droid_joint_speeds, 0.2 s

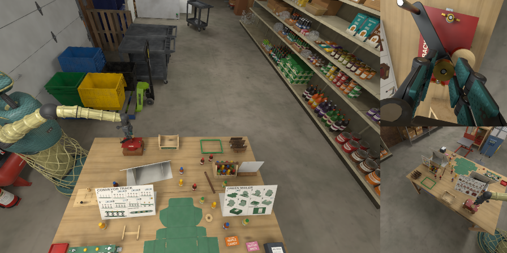R joints 125 -16 21 60 -9 -64 21, 890 145 255, -1 0 -100, -15 99 0, 29. Torso joints 704. Base. Camera 1578 -710 1518, -9 66 -75, 98 20 6

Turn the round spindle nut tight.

[0.00, -0.01, 0.00, 0.00, -0.01, 0.00, -0.01, 0.64, 0.000, 0.000, 0.000, 0.00]
